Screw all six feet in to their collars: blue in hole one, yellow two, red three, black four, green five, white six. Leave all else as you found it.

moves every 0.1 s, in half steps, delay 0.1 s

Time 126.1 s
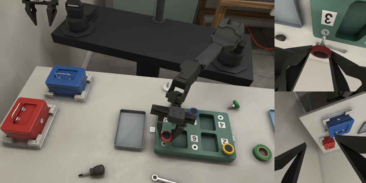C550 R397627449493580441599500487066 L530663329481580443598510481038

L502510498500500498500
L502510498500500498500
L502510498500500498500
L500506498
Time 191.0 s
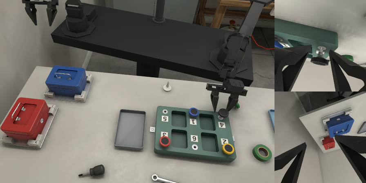C550 R397627449493580441599500487066 L590672363489577437599505488042

L471492400
L493476420494506505500
L524460448491504507500
L542458494
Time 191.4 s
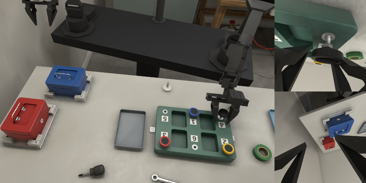C550 R397627449493580441599500487066 L589672351490578438599502487042

L547464536490498505500
L539470573
L533474583
L506480568
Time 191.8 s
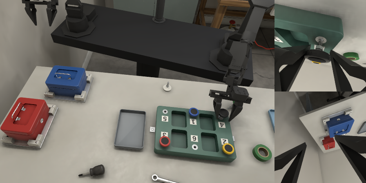C550 R397627449493580441599500487066 L592672357487577438599505485045

L475486538496496500500
L455490492498498500500
L449492450500502500500
L462494415
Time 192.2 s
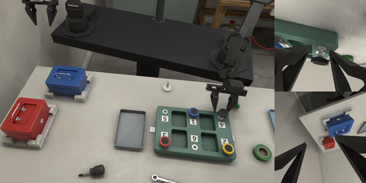C550 R397627449493580441599500487066 L590672363489577437599504488043

L473490402
L493472422494504503500
L524456450490502505500
L542458496
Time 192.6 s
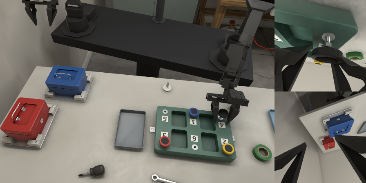C550 R397627449493580441599500487066 L589672351490578438599503487042

L546468538
L536474571
L533476581
L508480566
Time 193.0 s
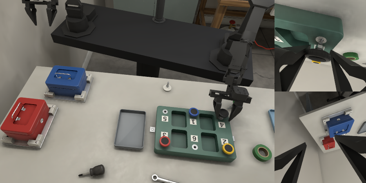C550 R397627449493580441599500487066 L592672357487577437599505486045

L477486540496498498500
L457492494498498498500
L450494454500502500500
L461496417500502500500
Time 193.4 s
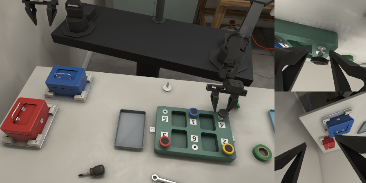C550 R397627449493580441599500487066 L591672364489577437599504488042

L471492404
L493474422494506503500
L526456450490502505500
L544458496
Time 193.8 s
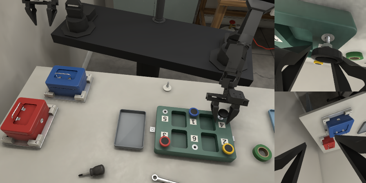C550 R397627449493580441599500487066 L589672352490578438599502487042

L547466536
L538470571
L535474581
L510476565
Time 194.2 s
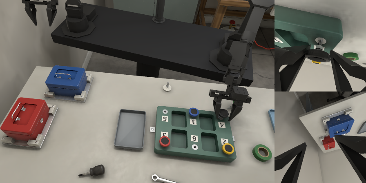C550 R397627449493580441599500487066 L592672358487577437599505486045

L481480538496496500500
L459486492498498500500
L448492456500502500500
L461494445
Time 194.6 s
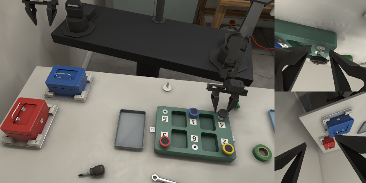C550 R397627449493580441599500487066 L590672363489577437599504488042

hold
hold
L473492490
hold
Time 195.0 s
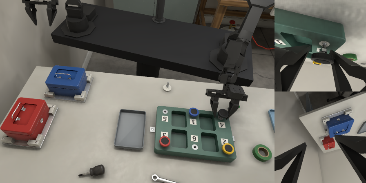C550 R397627449493580441599500487066 L590672358491578438599503489044

hold
hold
L471490466496506504500
L472486438494506505500
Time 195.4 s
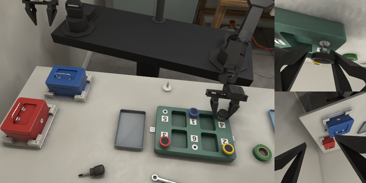C550 R397627449493580441599500487066 L590672357491578438599503489044

L496472434492504505500
L526458454490502505500
L544458498
L548468540
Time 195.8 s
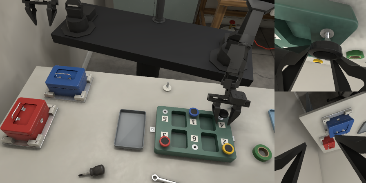C550 R397627449493580441599500487066 L589672351489577437599503487042

L539472573
L535476579
L508480564
L479486536496496500500
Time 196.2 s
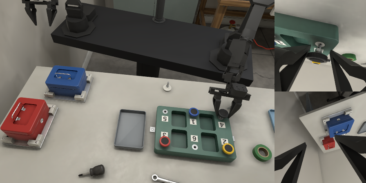C550 R397627449493580441599500487066 L593672361487577437599505486044

L459490492498498500500
L450492454500502500500
L461494419500502500500
L474492406
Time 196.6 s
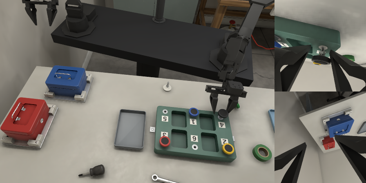C550 R397627449493580441599500487066 L590672361490578438599504489044

L495474422494504503500
L528458449490502505500
L544460494
L545468536
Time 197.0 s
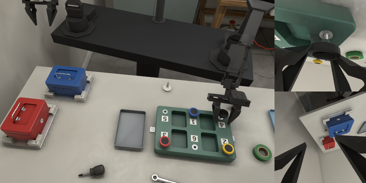C550 R397627449493580441599500487066 L591672351490578438599503487042

L538472571
L535474581
L510476565
L479482538494496501500
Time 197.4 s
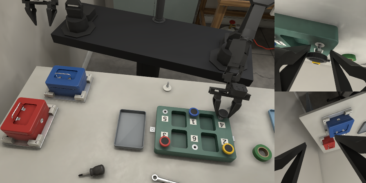C550 R397627449493580441599500487066 L593672361487577437599505486044

L457486494498498500500
L448490454500504498500
L459492419
L471488404
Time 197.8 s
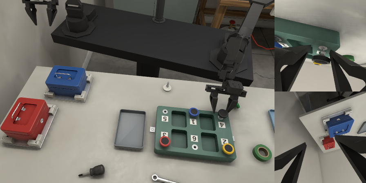C550 R397627449493580441599500487066 L590672363490577438599504488044

L493470420492504505500
L524456448489502507500
L542458494
L545468536
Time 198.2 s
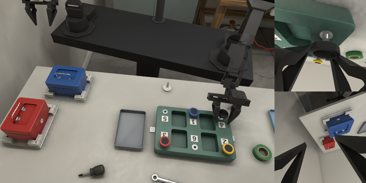C550 R397627449493580441599500487066 L590672351489577438599503486042

L538472571
L535476579
L508478564494498499500
L477482538496496498500
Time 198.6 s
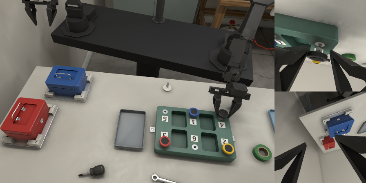C550 R397627449493580441599500487066 L593672361487577437599505486044

L459486494498498498500
L450490454500502500500
L463494419500502500500
L472490406
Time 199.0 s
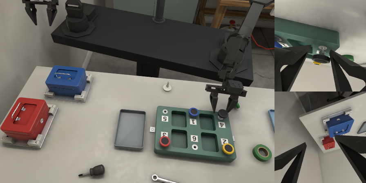C550 R397627449493580441599500487066 L590672363490577437599504489044

L493472422492506505500
L524458448490504505500
L543458492488500505500
L549468534
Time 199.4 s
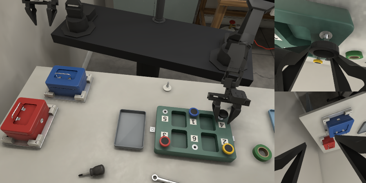C550 R397627449493580441599500487066 L591672352489578438599503486042

L540472569
L535474577492498501500
L509480561
L479484536496496500500
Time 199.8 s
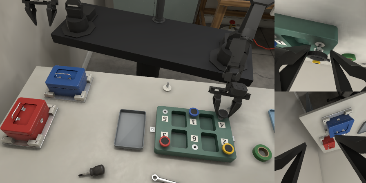C550 R397627449493580441599500487066 L593672361487577437599505485044

L459490494498498500500
L450492460500502498500
L463494449
hold
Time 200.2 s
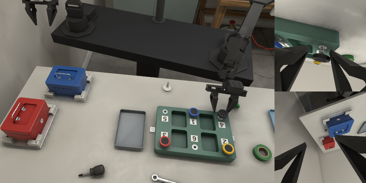C550 R397627449493580441599500487066 L590672361490577437599503489045

hold
hold
hold
hold
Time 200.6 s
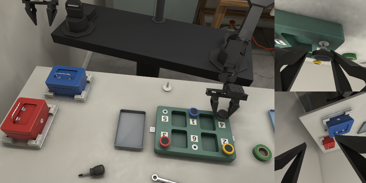C550 R397627449493580441599500487066 L590672358491577437599502489044

L469488467
L471482440495504507500
L495468438493504507500
L523456460491504507500
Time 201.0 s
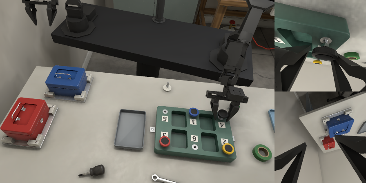C550 R397627449493580441599500487066 L589672354491578438599502488043

L540458500
L546468538492498505500
L538472569
L535474577
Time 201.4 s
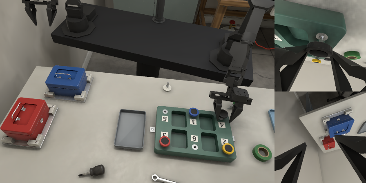C550 R397627449493580441599500487066 L592671355487577438599505486045

L508480564
L477484538496496500500
L455490494498498500500
L450494454500502498500
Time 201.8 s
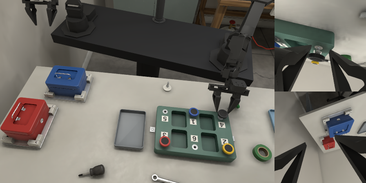C550 R397627449493580441599500487066 L592672365489577437599505488042

L461496419
L472494406498504500500
L493478424494506505500
L524462452491504507500
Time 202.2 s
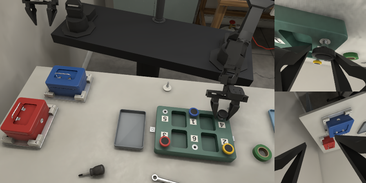C550 R397627449493580441599500487066 L589672355491578438599502488043

L542462494
L545470534
L538474567
L533476577
